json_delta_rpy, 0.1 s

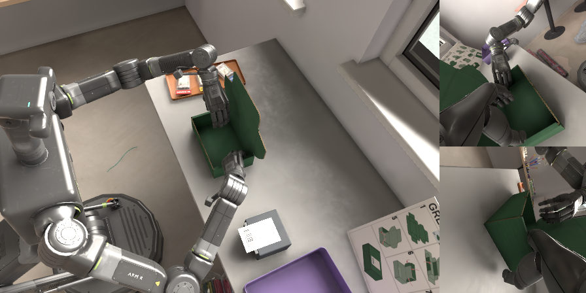R 632 -123 786, 56 10 -82, -3 99 10, 40, tips 15 21 124, 21 75 125, 4 77 125, -13 75 121, -27 76 109. L 608 71 873, 0 0 -100, 4 100 0, 65, tips 15 -7 125, 21 -87 125, 4 -87 126, -12 -87 121, -27 -89 109. Base. Camera 350 -543 1817, 21 45 -87, 91 -41 1

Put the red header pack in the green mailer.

{"right": {"position": {"x": -1.2, "y": 2.0, "z": 5.2}, "rotation": {"roll": 0.0, "pitch": 1.8, "yaw": -0.3}, "grip": 0.40}}
